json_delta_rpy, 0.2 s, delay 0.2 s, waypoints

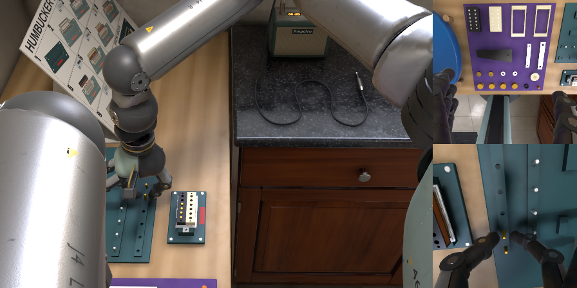R 509 -361 25, 5 0 -100, 100 8 5, 14, tips 0 -16 145, 23 103 129, 0 15 147, -23 102 129. L 485 -28 256, 0 0 -100, 0 -100 0, 126, tips 0 76 145, 23 -74 147, 0 -74 147, -23 -74 147. Base. Camera 311 150 769, 7 -66 -75, -100 -10 0

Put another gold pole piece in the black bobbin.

{"right": {"position": {"x": -1.0, "y": -0.6, "z": -1.1}, "rotation": {"roll": -0.2, "pitch": 0.1, "yaw": -0.1}, "grip": 0.00, "thumb": {"thumb_x": 0.0, "thumb_y": 9.6, "thumb_z": -0.9}, "index": {"index_x": 0.0, "index_y": 0.0, "index_z": 0.2}, "middle": {"middle_x": 0.0, "middle_y": -10.8, "middle_z": -0.9}, "ring": {"ring_x": 0.0, "ring_y": 0.0, "ring_z": 0.5}}, "left": {"position": {"x": -0.4, "y": -0.5, "z": 0.2}, "rotation": {"roll": -0.1, "pitch": -0.1, "yaw": 0.0}}, "base": {"forward": -0.1, "left": 0.1, "turn_left": 0.0}}
